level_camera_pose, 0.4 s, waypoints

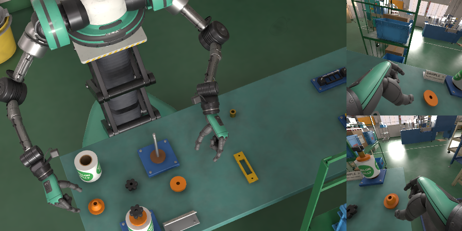R -451 1754 864, 66 75 1, 1 1 -100, 42, tips 15 8 125, 15 85 125, 6 43 74, -10 40 66, -22 39 59. L 5 1689 1000, -44 70 -55, -78 0 63, 42, tips 15 -8 124, 15 -86 126, 6 -44 74, -10 -40 66, -22 -39 60. Base. Camera 1813, -5 82 57, 100 7 0
R387939466566575501501501400042t500500500i500500500m500500500r500500500l500500500 L501922500456570445422500563042t500500500i500500500m500500500r500500500l500500500 B500500500

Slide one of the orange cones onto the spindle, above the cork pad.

R394941465565576501501500400042l501500500 Li501498500l501500500
